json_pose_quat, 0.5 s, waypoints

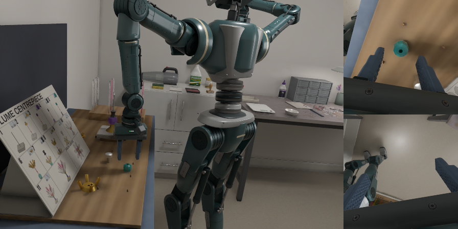R 313 -475 502, 0 0 -100, 0 -100 0, 110. L 8 501 73, 0 0 -100, 42 91 0, 55. Base. Camera -784 1070 548, 69 -66 -30, -66 -74 11
{"right": {"position": [0.313, -0.475, 0.502], "rotation": [0.000, -1.000, 0.001, -0.001], "gripper": 0.110}, "left": {"position": [0.008, 0.501, 0.073], "rotation": [0.001, 0.215, 0.977, 0.002], "gripper": 0.055}, "base": [0.000, 0.000, 0.000]}

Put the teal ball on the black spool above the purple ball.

{"left": {"position": [0.008, 0.501, 0.031]}}
